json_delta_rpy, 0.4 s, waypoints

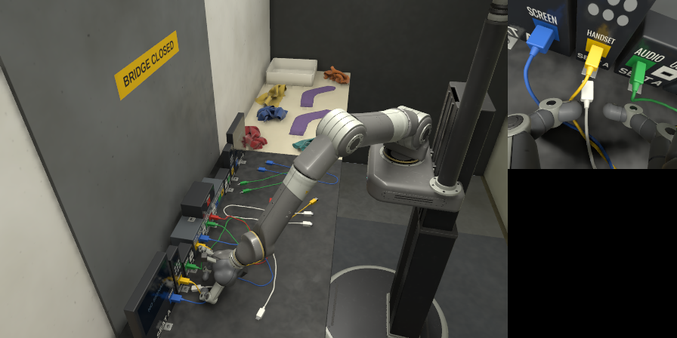R 636 478 14, 66 9 -75, 28 -95 13, 26, tips 0 -26 158, 30 125 157, 0 24 160, -30 124 157. Camera 225 1206 1047, 24 -78 -58, -96 -27 -3

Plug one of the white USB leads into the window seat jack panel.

{"arm": {"position": {"x": 0.2, "y": 2.8, "z": -1.5}, "rotation": {"roll": -0.1, "pitch": 0.0, "yaw": 0.1}, "grip": 0.14, "thumb": {"thumb_x": 0.0, "thumb_y": 3.5, "thumb_z": -1.0}, "index": {"index_x": 0.0, "index_y": -2.5, "index_z": 2.0}, "middle": {"middle_x": 0.0, "middle_y": -6.0, "middle_z": -2.5}, "ring": {"ring_x": 0.0, "ring_y": -1.4, "ring_z": 1.4}}}
